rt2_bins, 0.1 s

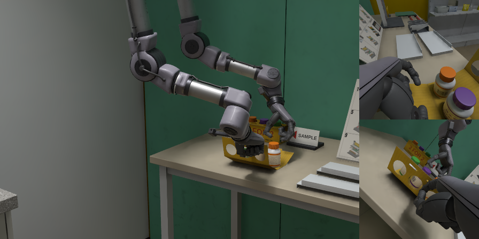R 369 -101 56, 6 16 -99, 16 97 17, 0, tips 33 78 94, 26 110 121, 5 40 64, -11 37 59, -27 36 54. L 425 130 68, -25 -47 -84, -94 32 11, 24, tips 16 -20 108, 23 -73 110, 5 -44 74, -11 -40 66, -27 -37 59. Base. Camera 717 -1825 676, -31 92 -26, 95 31 -2

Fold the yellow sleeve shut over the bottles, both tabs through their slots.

0 128 128 128 128 128 128 255 128 128 128 128 128 128 128 128 128 128 128 128 128 128 128 130 135 116 132 125 135 193 128 128 128 128 128 128 128 128 128 128 128 128 128 128 128 128 128 128
